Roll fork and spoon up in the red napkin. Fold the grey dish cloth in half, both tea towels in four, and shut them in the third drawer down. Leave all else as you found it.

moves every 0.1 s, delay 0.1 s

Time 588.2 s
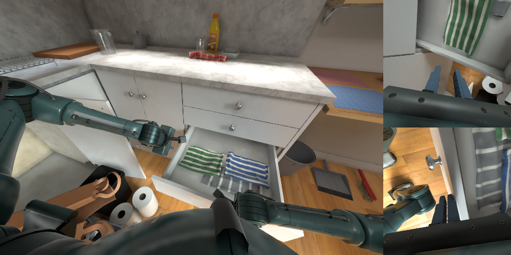C543 R543646284506598517533482593005e614584259 L480617347519582554473557423028e404536307 E512542

R508500521504500498500
R508500521505500498500
R508500522506500498500e501493505
R509500523506501498500
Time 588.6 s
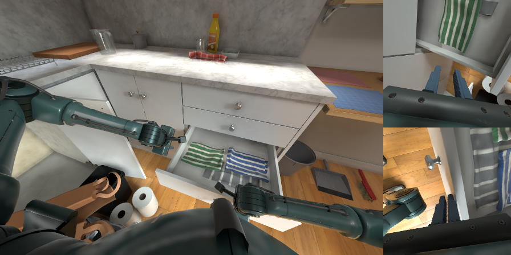C543 R546647292508597522532476592005e614583260 L480617347519582554473557423028e404536307 E512542

R509500523505501498500
R509500523505500498500
R509500524505500498500
R509500525506501498500
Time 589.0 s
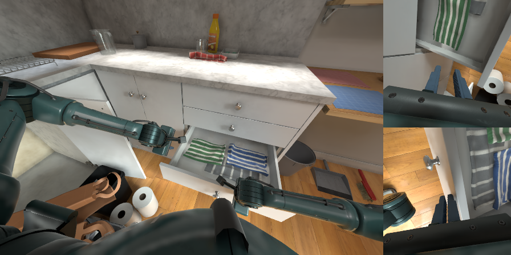C543 R549647301510595529531470590005e614581262 L480617347519582554473557423028e404536307 E512542

R510500525506501498500
R510500525506500498500
R510500526506500497500
R510500526506500497500
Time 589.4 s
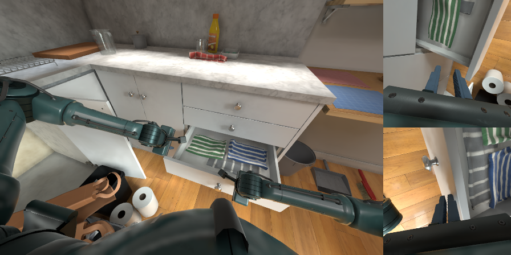C543 R552647312512592537531461587005e614580263 L480617347519582554473557423028e404536307 E512542

R510500526506500497500
R510500526506501498500
R510500527506501498500
R510500526506500498500
